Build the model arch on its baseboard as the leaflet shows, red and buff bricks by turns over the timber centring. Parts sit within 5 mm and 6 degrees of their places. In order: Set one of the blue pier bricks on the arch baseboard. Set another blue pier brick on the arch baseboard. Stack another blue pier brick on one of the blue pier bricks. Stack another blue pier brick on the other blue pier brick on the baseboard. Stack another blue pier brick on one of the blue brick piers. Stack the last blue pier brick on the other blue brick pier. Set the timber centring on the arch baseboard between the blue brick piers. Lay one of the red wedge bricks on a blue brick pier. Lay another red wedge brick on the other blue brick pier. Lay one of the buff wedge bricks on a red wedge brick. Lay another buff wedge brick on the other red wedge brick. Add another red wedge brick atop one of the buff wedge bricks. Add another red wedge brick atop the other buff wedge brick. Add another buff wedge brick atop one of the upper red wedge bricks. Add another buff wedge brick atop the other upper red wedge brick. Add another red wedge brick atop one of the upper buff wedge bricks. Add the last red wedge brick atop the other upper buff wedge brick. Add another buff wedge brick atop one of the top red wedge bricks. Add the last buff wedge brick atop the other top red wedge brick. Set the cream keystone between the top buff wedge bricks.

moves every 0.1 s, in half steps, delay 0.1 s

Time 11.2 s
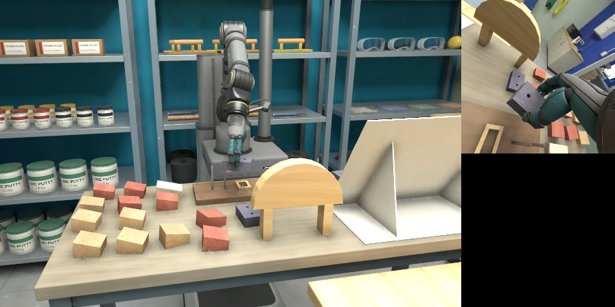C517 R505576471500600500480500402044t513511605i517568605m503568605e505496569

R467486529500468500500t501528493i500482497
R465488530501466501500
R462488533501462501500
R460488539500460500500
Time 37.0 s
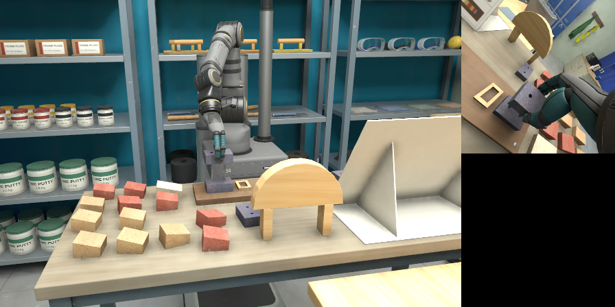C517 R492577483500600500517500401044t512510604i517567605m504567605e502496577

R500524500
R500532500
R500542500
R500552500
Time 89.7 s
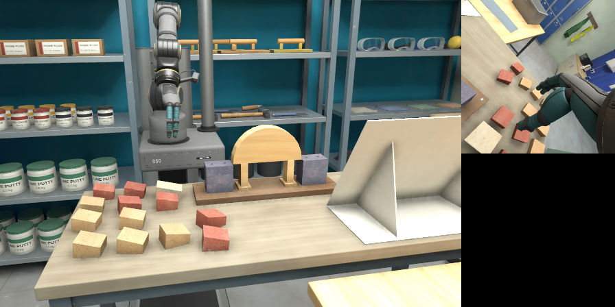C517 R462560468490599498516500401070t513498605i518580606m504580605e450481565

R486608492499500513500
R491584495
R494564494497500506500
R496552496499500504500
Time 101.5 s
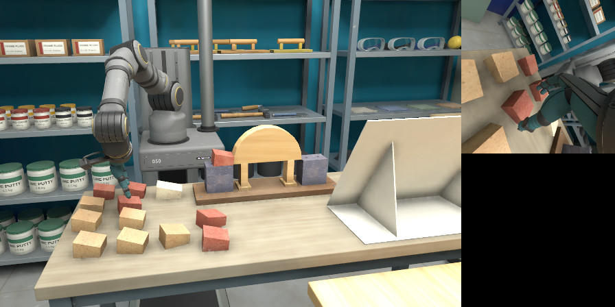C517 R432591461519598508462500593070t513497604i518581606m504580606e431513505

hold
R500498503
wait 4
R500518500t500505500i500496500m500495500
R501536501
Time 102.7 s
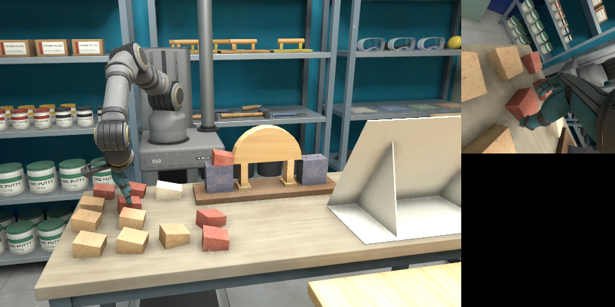C517 R433598461519598508462500593057t513504605i518575606m504573606e431516503

R501524501t500504500i500496500m500495500
R500512500t500504500i500496500m500495500
Rt500504500i500496500m500495500
Rt500499500i500495500m500500499
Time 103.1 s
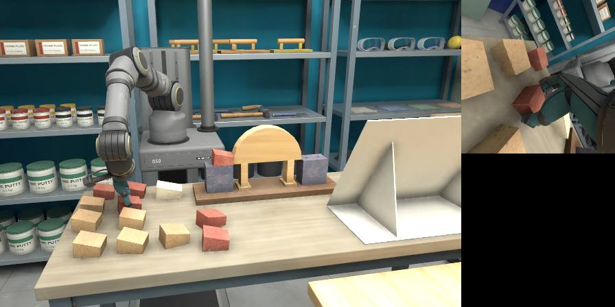C517 R433602461519598508462500593048t513508605i518570606m504569606e431517502

hold
Rt500505500m500497500
Rt501517498i500492499m500493499
Rt502527495i499485497m500490498
Rt502528494i499483497m500490498
R500498500t502529494i499482497m500488498
R500488500
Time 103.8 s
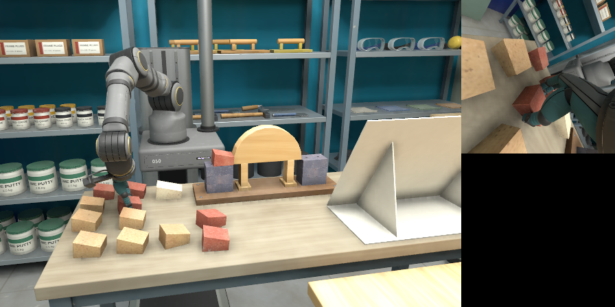C517 R433602461519598508462500593044t513510604i517567605m503567605e431517502

R500474500t502529493
R500454500
R500438500e496472516
R499434499
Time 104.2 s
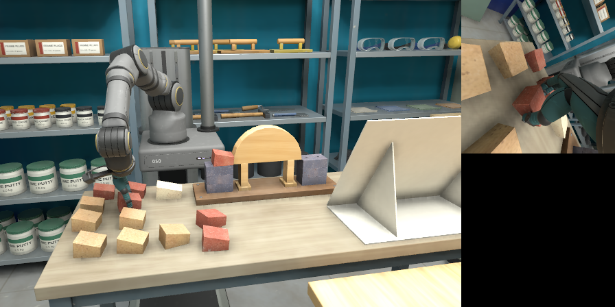C517 R433597461519598508462500593044t513510605i517567605m503567606e431515503

R497440500
R497460500
R500476500501500499500
R500490500
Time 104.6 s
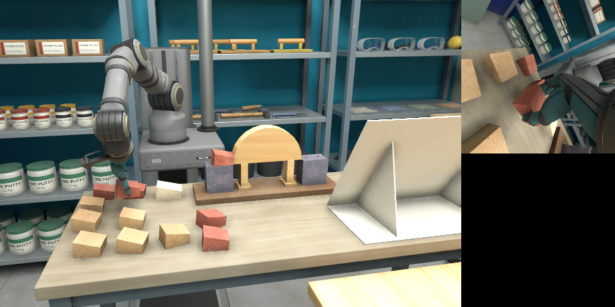C517 R433590461519598508462500593044t513510605i517567606m503567606e431512505

hold
hold
R513486504
R528470508500494500500
R557450513500474500500e543460519
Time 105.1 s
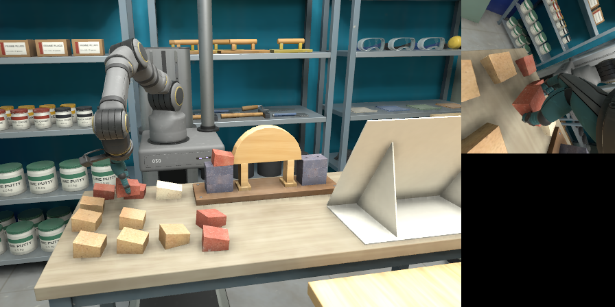C517 R433589461520598508462500593044t513511605i517567606m503567606e431511506

R580438518500448500500
R592434522500424500500
R597436524500408500500
R595436522501400499500
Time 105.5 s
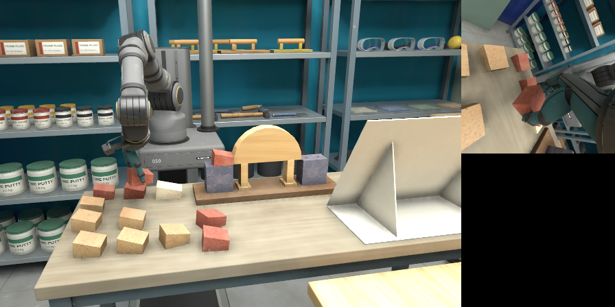C517 R443582464518598512445500584044t513511605i517567606m503567606e437505509

R598438522503396500500
R599436523503396500500
R602436523501394501500e539458549
R605434526500394500500t501528493i500482496
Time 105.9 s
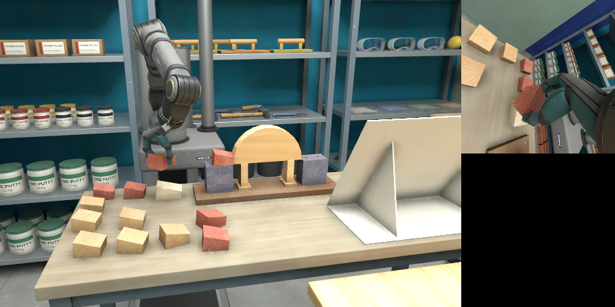C517 R459572468508598520408500539044t513511605i517567606m503567606e448496517

R609434528500394500500
R614434529500396500500
R619434532500396500500
R627434533500396500500
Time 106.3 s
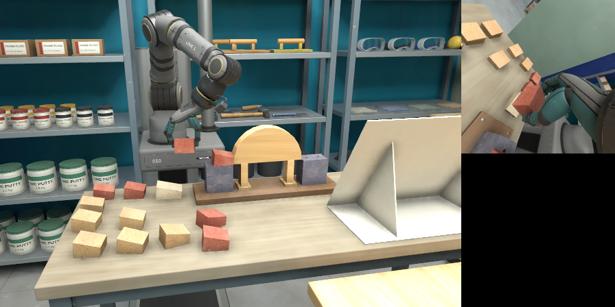C517 R473563472498598522400500492044t513510604i517567605m503567606e451492523

R631434534501396501500
R637434537501396501500
R641438538501398501500e520490528
R645444540500402500500e523498517
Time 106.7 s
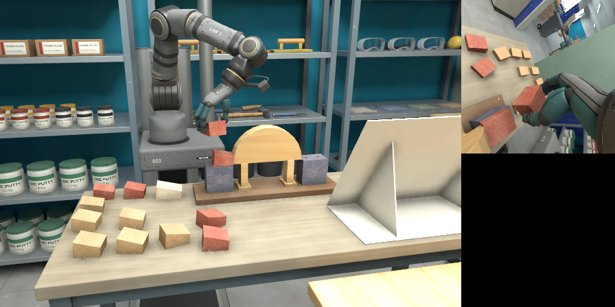C517 R494552477485597517423499436044t513510604i517567605m503567606e457488531

R648450539501406499500
R649460541501412499500
R651470542501416499500
R652484541499422499500
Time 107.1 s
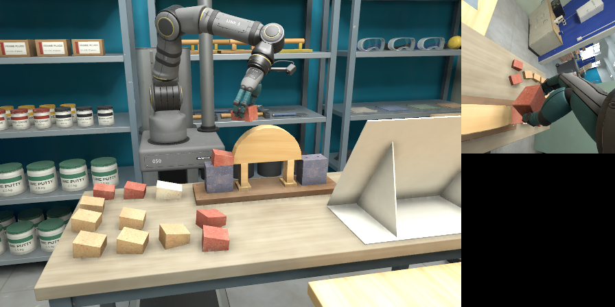C517 R516545483479597508462500407044t512510604i517567605m503567606e461489532

R652500541499428499500
R651518539499436499500
R645540540499446499500e580554472
R634566537501456499500
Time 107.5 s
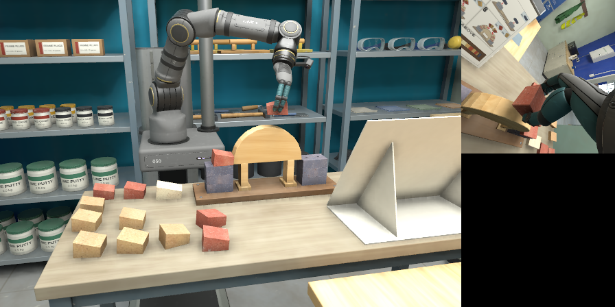C517 R536544488477597500495499400044t512510604i517567605m503567606e468492529

R618590533501468499500
R597612526501478499500
R574622518499486499500
R547612512
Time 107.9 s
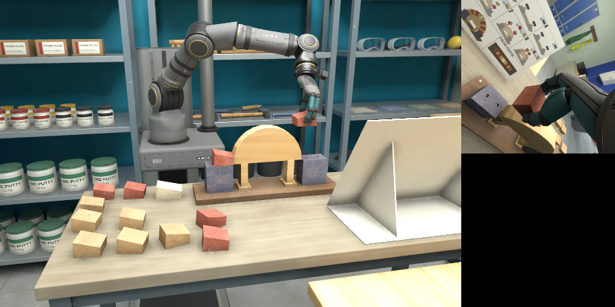C517 R555555494477597496515500401044t512510604i517567605m503567606e481502526

R524592507
R507564504
R497540500501500499500
R496522499t501529493i500483497m500488496
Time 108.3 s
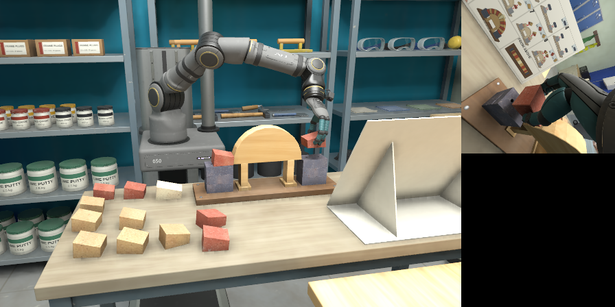C517 R561571495477597495519499402044t512510604i517567605m503567606e487508525

R494508497
hold
hold
hold
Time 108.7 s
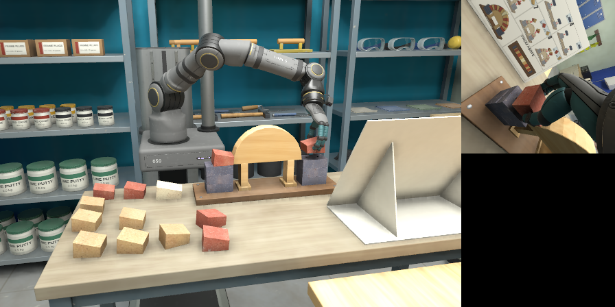C517 R561574495478597495518499402044t512510604i518567605m503567605e487509525

hold
hold
hold
hold
R496498499
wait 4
R493506496499500499500
R486514495e491500489
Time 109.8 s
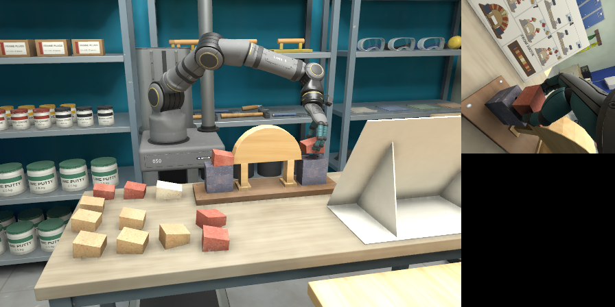C517 R561574495478597495518499402044t512510604i518567605m503567605e487509525

R484520493
R486520495500500497500
R489518497
R491514497
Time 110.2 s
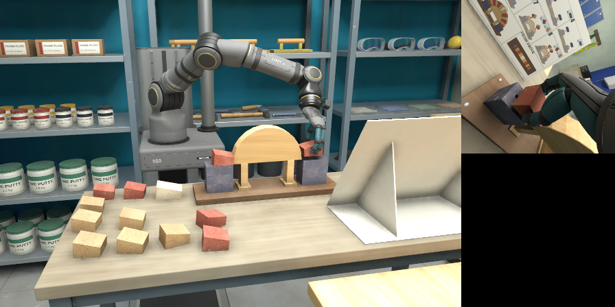C517 R559576495478597495518499402044t512510604i518567605m503567605e486509523

hold
hold
hold
hold
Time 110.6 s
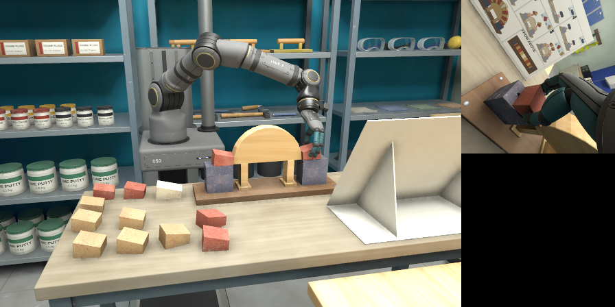C517 R558578494479598495518498402044t512510604i518567605m503567605e485509523

R497500500t501522496i500487498m501491498
Rt500508500i500496500m500497500
Rt500499500i500501500m500501500
R500496500t500499500i500501500
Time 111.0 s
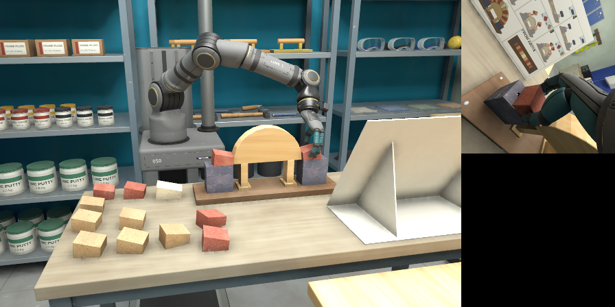C517 R558578494479598495518498402047t512509605i518568606m503568605e485509522

R507482501t500499500i500502500m500502500
R514466503t500498500i500502500m500502500
R523448505t500494500i500505500m500505500
R524434504t500491500i500510500m500510500
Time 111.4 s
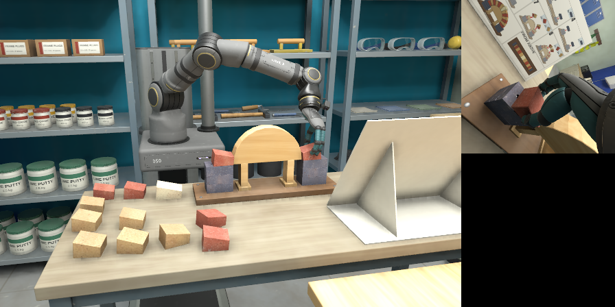C517 R560576495479598495518499402051t512507605i518570606m503570605e486509523

R504416496t500491500i500510500m500510500
R473400485500502497500t501495500m500506500
R432398470500502494500e424436502
R397406462501504490500
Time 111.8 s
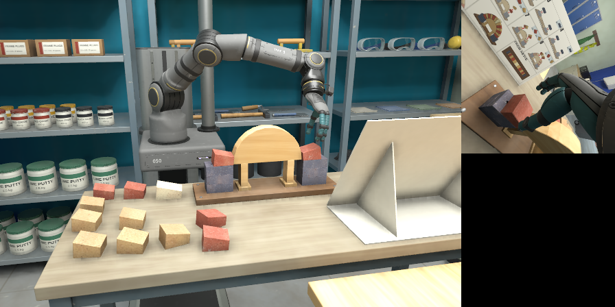C517 R559562493480598495518498402070t513497605i518581606m503580605e482504525

R373424456503504489500
R362440453503504486500
R356458453503504486500
R356474453504504484500e384430583
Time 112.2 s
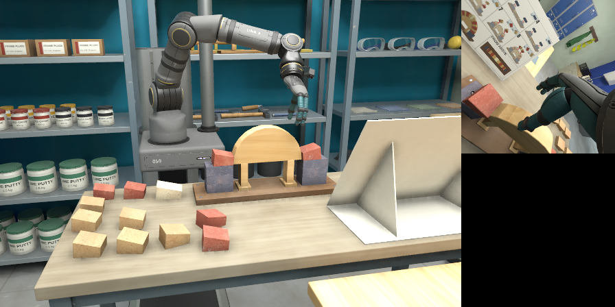C517 R540551487488599496516498401070t513497605i518581606m503580605e463491529

R358488455503506486500e409440601
R363498455504506487500e440452623
R365508456504506487500
R365514456504504487500
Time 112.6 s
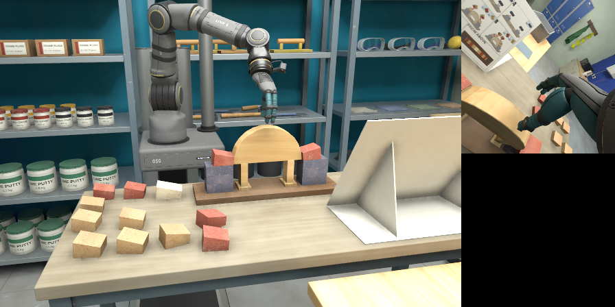C517 R522550481494600498514499401070t513497605i518581606m503580605e452484540

R360520452503506486500
R356522448500506483500
R352526446501506482500
R349532446501506482500
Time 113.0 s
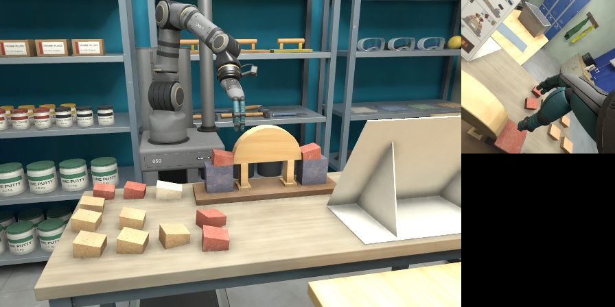C517 R502553474502600500512500401070t513497605i518581606m503580605e454481560

R349538449501506482500
R353542451500506483500
R360542455501506484500
R369542457500504486500
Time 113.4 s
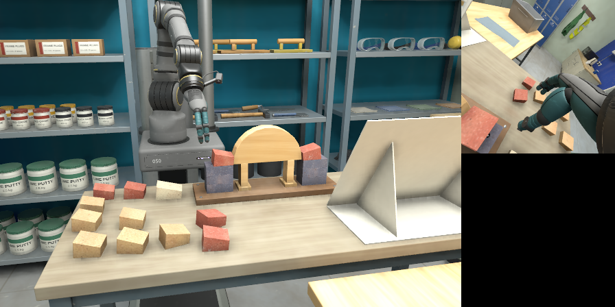C517 R478559465513599500509499400070t513497605i518581606m503580605e450481560

R375540460501504487500
R380540460501504487500
R376542459501504487500
R370544456500504486500
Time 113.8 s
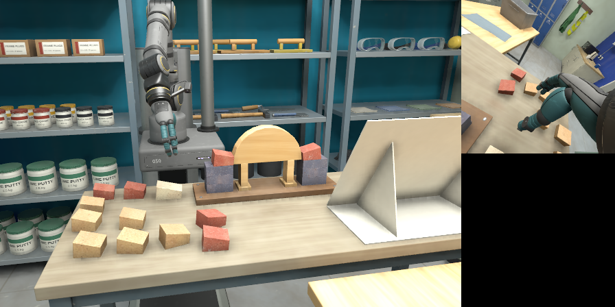C517 R463565460519598501507500400070t513497605i518581606m503580605e447481555

R362546453500504486500
R356548451500504483500
R353550451500504483500
R352550452500504483500
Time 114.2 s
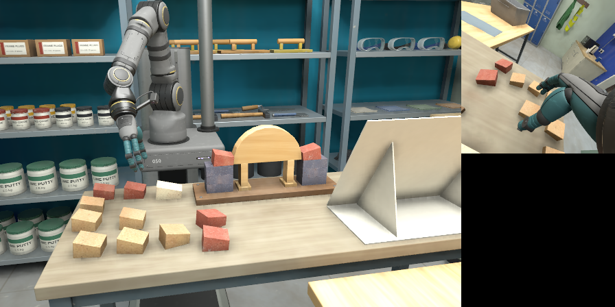C517 R443571453527596502505500400070t513497605i518581606m503580605e442483543

R353552451500506483500
R355554452498506484500
R362560453498504487500e412570424
R370562456498504490500
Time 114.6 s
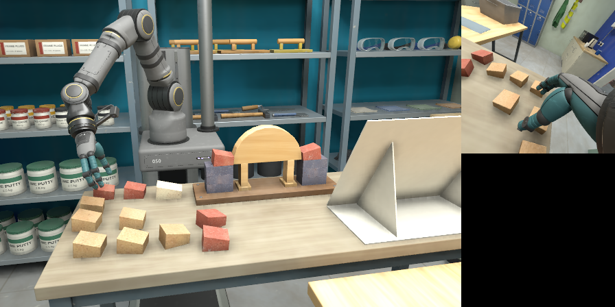C517 R422579446536593501503500400070t513497605i518581606m503580605e432489529

R399560464500502494500
R429554473
R463542484
R487530490
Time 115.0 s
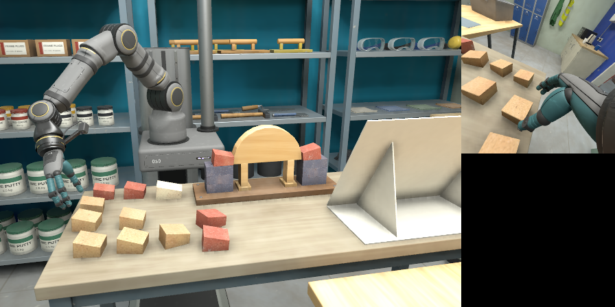C517 R407588440539592501502500400070t513497605i518581606m503580605e421500520

hold
R501508499
hold
hold
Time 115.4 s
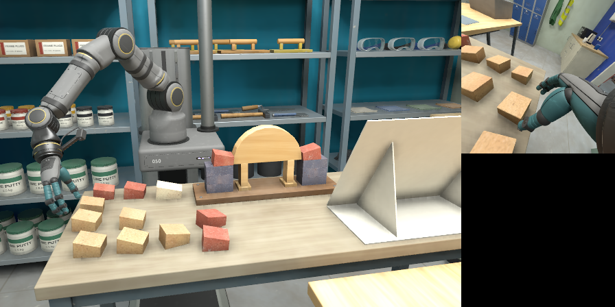C517 R406591439539592501502500400070t513497605i518581606m503580605e419503518

hold
hold
hold
R503500500
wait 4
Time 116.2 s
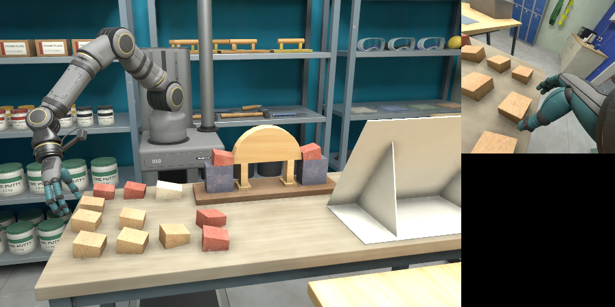C517 R406591440539592501502500400070t513497605i518581606m503580605e419502518

R508512500t500502500i500498500m500498500
R516524501t500504500i500496500m500495500
R527540501
R531548502t500504500i500496500m500495500
R530548501t499504500i500496500m500495500
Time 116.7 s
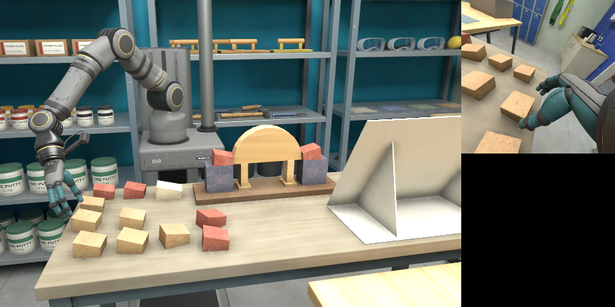C517 R408594440539592501502500400063t513501605i518577606m503576605e418504517

R527544501t499504500i500496500m500495500
R521534498t500504500i500496500m500495500
R517524500t500504500i500496500m500495500
Rt500504500i500496500m500495500
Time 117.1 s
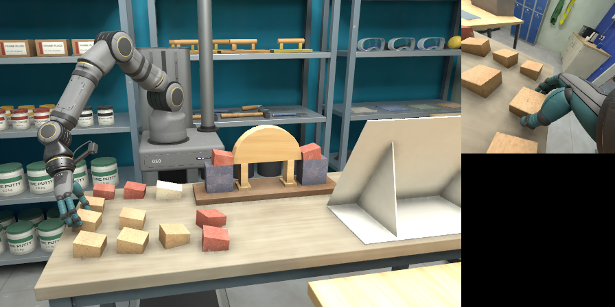C517 R412601440539592501502500400053t513506605i518572606m503570606e418506516

R506508500t500504500i500496500m500499500
Rt500504500i500496500
Rt500499500i500495500
Rt500508499i500494499m500496499
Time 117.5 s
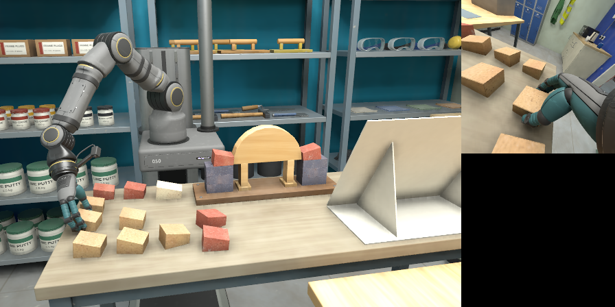C517 R413602440539592500501500400047t513508605i518567606m503568605e417506516

Rt501519497i499488498m500492498
Rt502528495i499484497m500490498
R500498500t502527495
R500488500t502528494i500482497m500488498
R500474500
R500454500
R500438500
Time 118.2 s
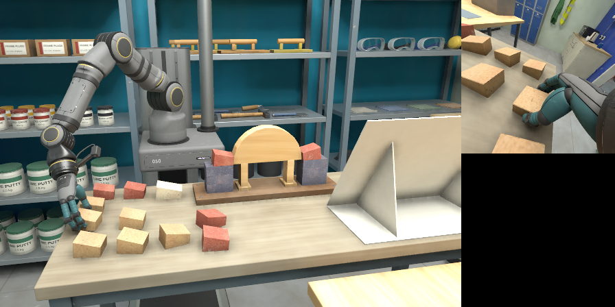C517 R413601440539592501502500400044t513510605i518566605m503567606e418504517

R500434500
R500442500
R500460500
hold
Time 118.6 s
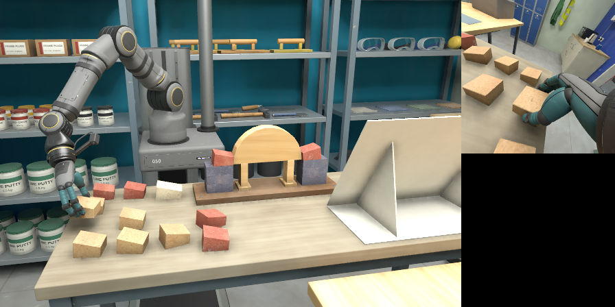C517 R413592440539592500501500400044t513510605i518566605m503567606e421500519

hold
hold
hold
hold
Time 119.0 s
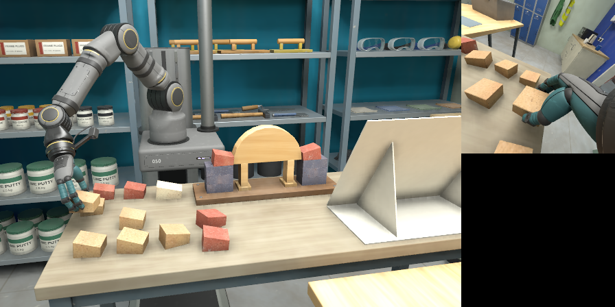C517 R413590440539592501502500400044t513510605i518566605m503567606e421500520

R514488500
R531476499
R566462500
R595452500500498503500
R622446500500496506500
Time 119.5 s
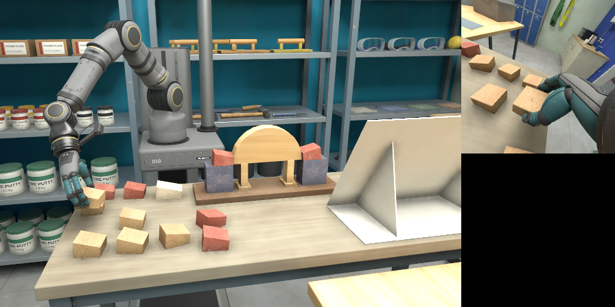C517 R420586440539592500502500400044t513510605i518566605m503567606e425496522

R634444502500494508500
R643446501500492511500
R646448504500492511500
R646448507500492511500
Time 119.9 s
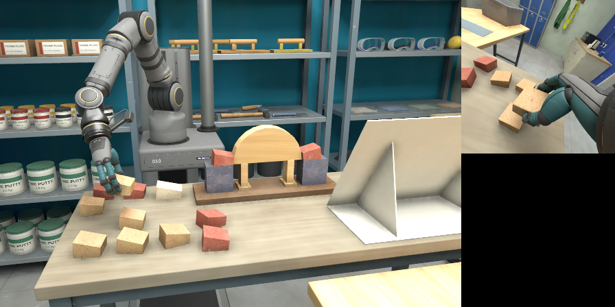C517 R438579440535594501504500400044t513510605i518566605m503567606e433491526

R645448514500492511500
R643448524500494511500
R642450534500494511500
R638452550500494511500
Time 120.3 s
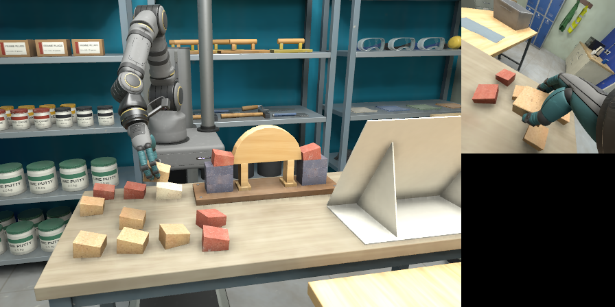C517 R462571443528596503508501400044t513510605i518566605m503567606e444485534

R630454564497492511500
R616460584499492510500
R602466601499492510500
R587472617499494510500
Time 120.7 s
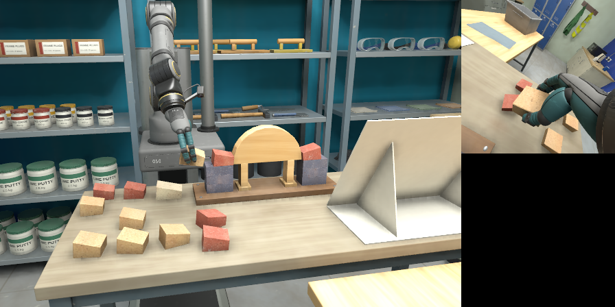C517 R479565452522597503512500401044t513510605i518566605m503567606e448483542

R572478627500494511500
R559486632499494510500
R551494626500494508500
R539506604
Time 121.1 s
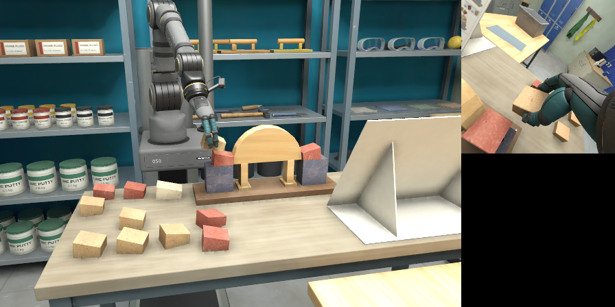C517 R491562474517599503515500401044t513510605i518566605m503567606e446481561

R530512576501498504500
R519518546
R513516524
R507514510
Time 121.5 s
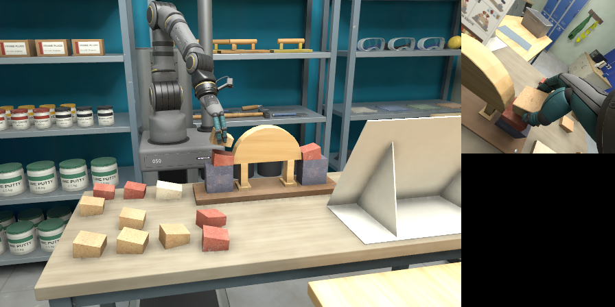C517 R494564483515599503516500401044t513510605i518566605m503567606e445481567

hold
hold
hold
hold
hold
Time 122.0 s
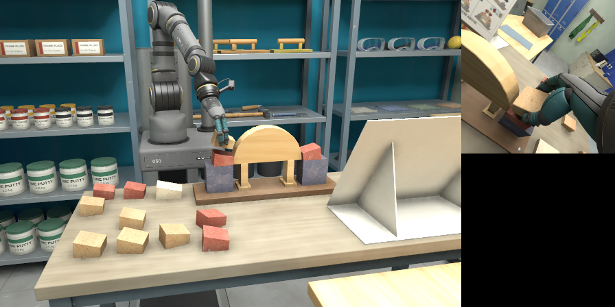C517 R495565484515599503516501401044t513510605i518566605m503567606e446481567

hold
R497498497
hold
hold
R497498497
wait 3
R501508499
R506518500
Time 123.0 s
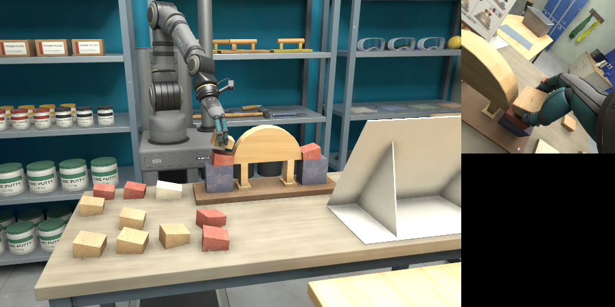C517 R495565484515599503516501401044t513510605i518566605m503567606e446481567

R507526498
R507526498
R504520499
R503516500
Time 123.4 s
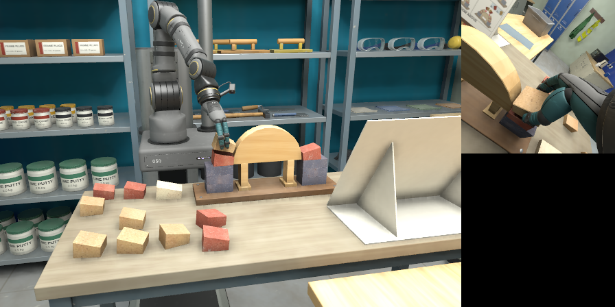C517 R496569484515599503516501401044t513510605i518566605m503567606e447481564

hold
hold
hold
hold
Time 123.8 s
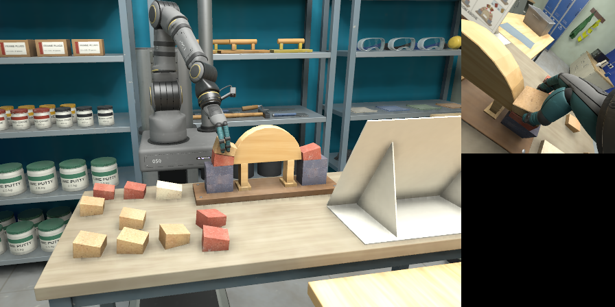C517 R496570484515599503516501401044t513510605i518566605m503567606e448481563

R499502499t500522496i499486498m501491498
Rt500507499i500495499m500497499
R499500499t500499500i500501500m500501500
R496496499t500499500
R491482497t500499500i500502500m500502500
